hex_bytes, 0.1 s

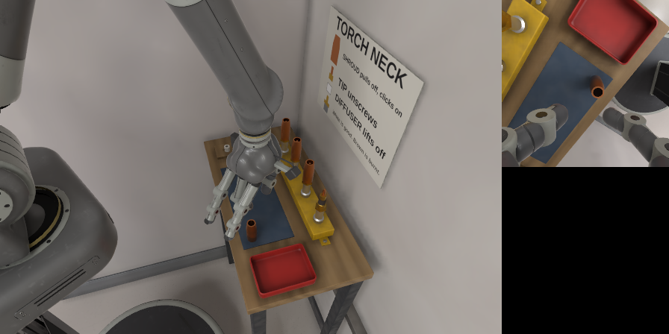R -4 583 460, 1 100 0, -68 0 -74, 38, tips 0 -32 175, 30 120 161, 0 30 178, -30 120 161. Base. Camera 1611, -2 73 69, 100 3 0

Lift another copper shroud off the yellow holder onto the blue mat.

8206F7737800800800BED800800800800800800800800800800800800800800800
